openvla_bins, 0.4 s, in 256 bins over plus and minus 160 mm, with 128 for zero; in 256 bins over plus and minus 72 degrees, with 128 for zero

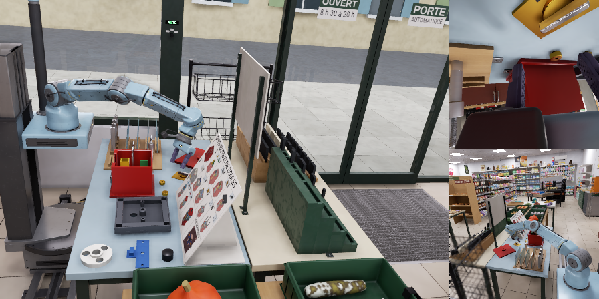R -218 45 1679, -43 90 4, 66 35 -66, 61. Base. Camera 1625, 9 -90 -42

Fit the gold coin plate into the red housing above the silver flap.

141 131 122 108 86 129 215 128 128 128
